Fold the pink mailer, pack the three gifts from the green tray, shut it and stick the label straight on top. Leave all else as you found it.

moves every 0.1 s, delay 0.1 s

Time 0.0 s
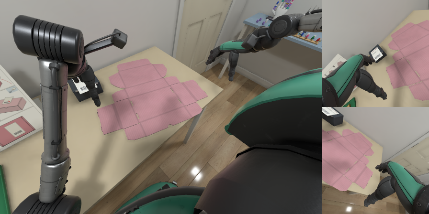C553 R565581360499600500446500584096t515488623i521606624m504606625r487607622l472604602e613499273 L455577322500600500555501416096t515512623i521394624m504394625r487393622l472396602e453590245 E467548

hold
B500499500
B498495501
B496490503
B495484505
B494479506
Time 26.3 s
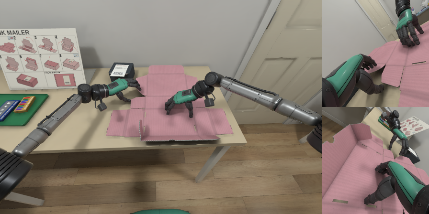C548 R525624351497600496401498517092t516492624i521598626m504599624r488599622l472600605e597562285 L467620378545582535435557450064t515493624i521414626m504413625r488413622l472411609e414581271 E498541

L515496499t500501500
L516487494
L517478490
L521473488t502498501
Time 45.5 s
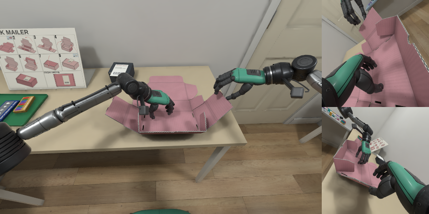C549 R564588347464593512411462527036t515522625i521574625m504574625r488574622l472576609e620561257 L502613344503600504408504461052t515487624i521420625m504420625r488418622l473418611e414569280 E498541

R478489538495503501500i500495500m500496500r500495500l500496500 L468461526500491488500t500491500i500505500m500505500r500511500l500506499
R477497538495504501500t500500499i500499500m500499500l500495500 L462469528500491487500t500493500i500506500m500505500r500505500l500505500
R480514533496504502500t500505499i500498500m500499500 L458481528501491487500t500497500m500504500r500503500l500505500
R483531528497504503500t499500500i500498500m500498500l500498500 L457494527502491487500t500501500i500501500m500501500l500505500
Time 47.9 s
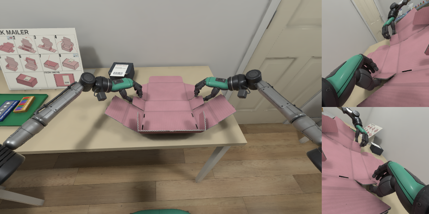C549 R549613370461592507420462547023t515528625i521566625m504566625r488566622l472569609e599573275 L474616368538592510424537446024t515473624i521434625m504434625r488433622l472431609e411576273 E498541

R463489499 L537488500500499500500
R462498499500503500500 L538498500500497500500
R463509499500506500500 L537509501500494500500
R468521499500507500500t500501499 L531521501500493500500
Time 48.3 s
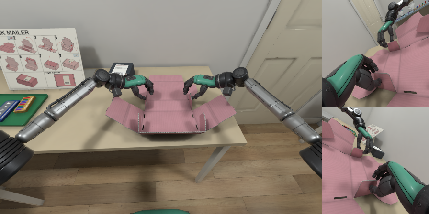C549 R535611370462592508421463549025t515526625i521566625m504566625r488566622l472569609e597574277 L488612369538592510425537445025t515474624i521434625m504434625r488433622l472431609e416574277 E498541

R475526499500507500500 L525526500501493500500
R486519500 L514520500t501498500
R496506500 L503506500500499500500
R506489500500496499500 L489486500498506502500
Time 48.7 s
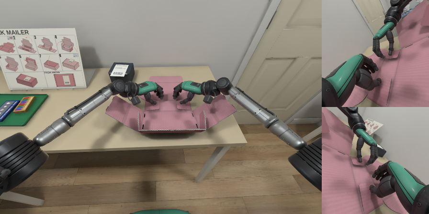C549 R525619370462592511426463556023t515528624i521566625m504566625r488566622l472569609e593578276 L498621370537592514430537439023t515472624i521434625m504434625r488433622l472431609e421578278 E498541

R513478500498491497500 L478471500496513505500
R519474501497489495500 L470465499495516508500
R521479499496489494500t500500501 L468470495495515510500t500501500
R523483498496490493500 L472472489497514512500
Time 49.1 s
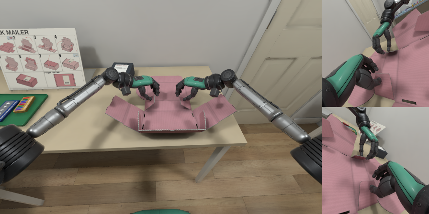C549 R529612370465594506419467549023t515528624i521566625m504566625r488566622l472569609e594574279 L491612369532595505420530448023t515472624i521434625m504434625r488433622l472431609e419572281 E498541

R522483498497490492500 L478470483499514512500e485476505
R522483497497490492500 L490466473502513512500e478479499
R520484497498490492500 L499463464505511511500e474482493
R512488497498490492500 L504464457506510511500
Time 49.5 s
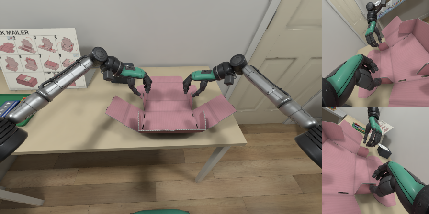C549 R539606369475597498410478538023t515528625i521566625m504566625r488566622l472569609e594568283 L482600362517599499408515464023t515472624i521434625m504434625r488433622l472431609e413563282 E498541

R502490498498490492500 L504467455507510510500
R497494497497490491500 L503482450508512508500
R497494498498491491500 L502497446510513506500
R496494498498490492500 L501506443510514505500
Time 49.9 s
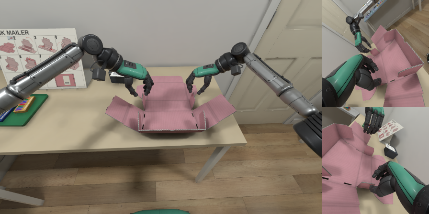C549 R542602368487599492404489526023t515528625i521566625m504566625r488566622l472569609e591562288 L483589345503600508402505479024t515472624i521434625m504434625r488433622l472431609e403559278 E498541

R496494498498491493500 L501506445510513504500
R498495498499494495500 L501504464506509503500
L501501485
hold
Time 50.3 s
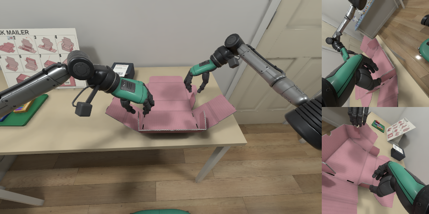C549 R541600367498599489401499514023t515528625i521566625m504566625r488566622l472569609e587558292 L484591325500598521400501496024t515472624i521434625m504434625r488433622l472431609e394559268 E498541

hold
R501517501499498500500i500499500m500499500l500499500 L498514499i500499500m500499500r500501500l500501500
R501532500499496500500 L497528497t500496499i500501500m500501500e496505492
R500537499 L497533497t500499500
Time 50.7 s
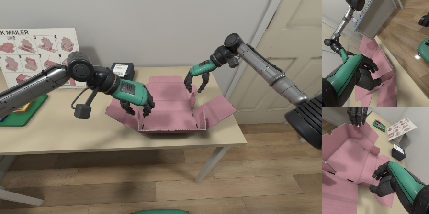C549 R542602367498599489401500513023t515528625i521566625m504566625r488566622l472569609e586558292 L483592324499598521400500496024t515472624i521434625m504434625r488433622l472431609e393560267 E498541

R500528500 L499526499t500497499m500501500
R500516500 L500515500t500493499i500503500m500501500
Lt500501500i501500500m500500501
L500500500
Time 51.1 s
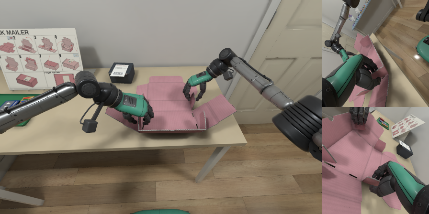C549 R542614367499599488401500511022t515528625i521565625m504565625r488566622l473568609e582562293 L483603324499598520400500496018t516468623i521436625m504435625r488434622l472432609e393562265 E498541

Rt500504500i500498500m500497500r500496500l500497500 Lt499502501i500502500m500502500r500503500l500503500
R500500500t500506500i500496500m500495500r500494500l500495500 Lt500498501i500504501m500506500r500505500l500505500
Rt500506500i500496500m500495500r500494500l500494500 Li500504500r500505500l500505500
Rt500506500i500495500m500495500r500494499l500494500 Lt500496500i500505500m500505500r500505500l500505500
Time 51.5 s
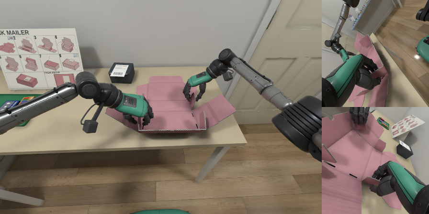C549 R542614367499599488401500511019t515530625i521564625m504564625r488564622l473566609e582562293 L483604324499598521400500496019t515470624i521437625m504436626r488436622l472433609e393562265 E498541

Rt500506500i500495500m500495500r500494500l500494500 Lt500495500i500506500m500506500r500505500l500505500
Rt500506500i500495500m500495500r500494500l500494500 Lt500495500i500505500m500506500r500505500l500505500
Rt500506500i500495500m500494500r500495500l500494500 Lt500496500i500506500m500506500r500505500l500505500
Rt500501499i500495500m500494500r500500499l500495500 Lt500495500i500506500m500505500r500505500l500505500
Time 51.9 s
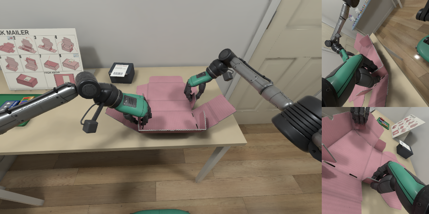C549 R542614367499599488401500511005t515537625i521557625m504556626r488557622l472558610e582562293 L483603324499598521400500496005t515464625i521444626m504445626r488443622l472441609e393562265 E498541

Ri500495500m500498500 Lt500495500r500504500l500505500
Rt501512496i500497498m500498498r500497499l500497500 Lt500495498i499503498m500502498r500507500l501507500
Rt502521493i499495497m500497497r500498499 Lt501487494i499507496m500503497
Rt503526490i499492496m500494497r500497499 Lt502479491i499510495m500505497
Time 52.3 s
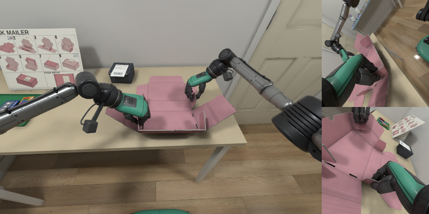C549 R542614367499599488401500510002t515536625i521552626m504554626r487556622l472553610e582562293 L483603324499598521400500496000t515462625i521447626m504448626r488448622l472446609e393562265 E498541

R500499499501500500500t503524491m501493497r501496498 L500501499t502478491i499510495r501503498
R500498493507499499500t503522491i500491496m501492496e523505488 L501508495498500500500i499512495r501504498
R499497486514498499500 L503516491496500500500r501503498
R499497480517497499500 L504522492495500500500r500502499
